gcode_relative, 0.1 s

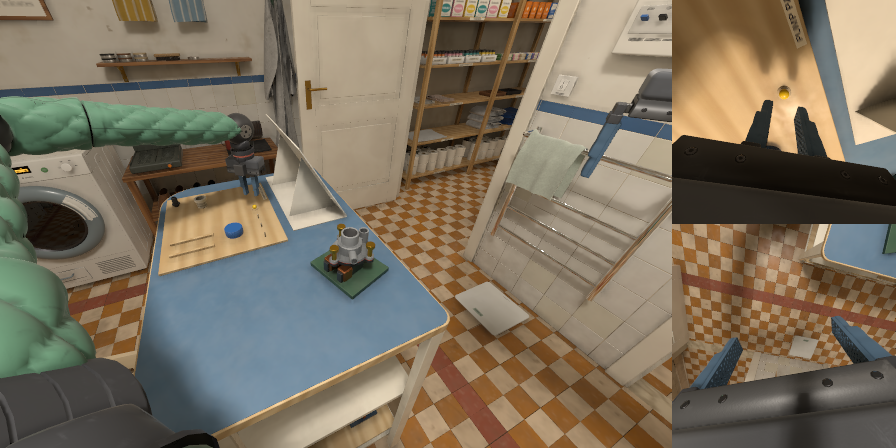R 598 -188 1214, 0 0 -100, 24 97 0, 110. L 731 650 930, -1 0 -100, 23 -97 0, 28. Base. Head 26 36. Camera 141 41 1371, 73 35 -59, 44 -90 0

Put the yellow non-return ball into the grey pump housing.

T2 G91 G1 X-0.3 Y0.7 Z-6.7
